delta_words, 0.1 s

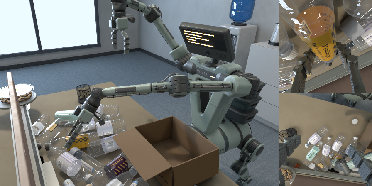R -94 281 1085, 0 100 0, 50 0 -86, 116. L -303 597 780, -53 78 -34, 27 -22 -94, 55. Camera 1388, 0 43 91, 100 0 0

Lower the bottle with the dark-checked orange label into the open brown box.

R right 0 L right 3 up 13 away 1 close 3
